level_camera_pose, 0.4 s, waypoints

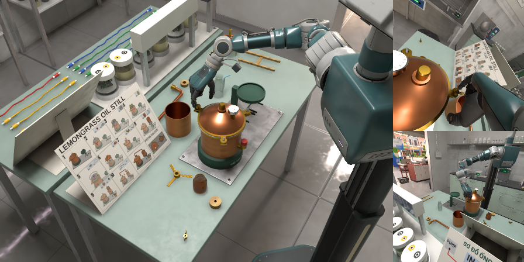R 12 1025 1130, 0 100 0, -81 0 -59, 43, tips 15 7 124, 15 86 126, 6 44 74, -10 40 66, -21 39 60. Base. Camera 1250, -1 73 69, 100 1 0
R503756533500600500419500441043t500500500i500500500m500500500r500500500l500500500 B500500500

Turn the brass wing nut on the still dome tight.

R503756536500600500419500441043m500499500
